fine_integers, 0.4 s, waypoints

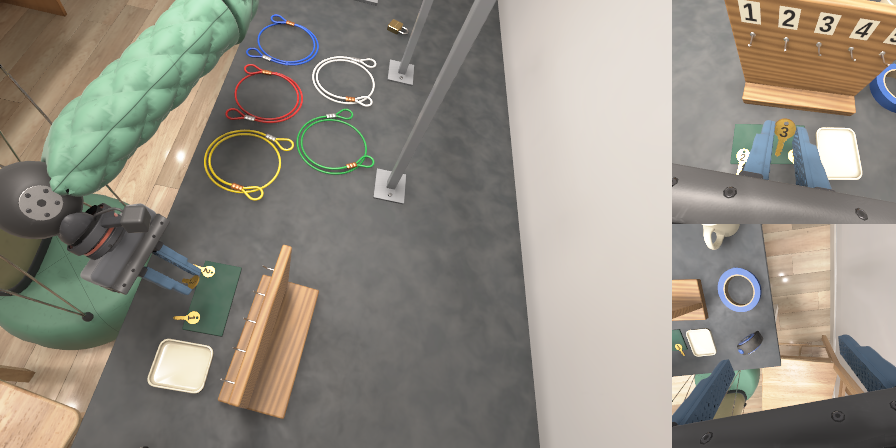R 611 -645 313, 0 0 -100, 0 -100 0, 110. L 565 -258 134, 68 -15 -72, -28 -96 -6, 21. Camera 714 -434 694, 11 46 -88, 99 4 15
61085,-64497,31285,-31404,-13,31,11000,56530,-25848,13405,28388,-4406,11537,2054

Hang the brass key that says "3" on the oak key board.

61046,-64485,31339,-31410,-5,2,11000,60440,-30384,14635,24983,-2718,16802,0
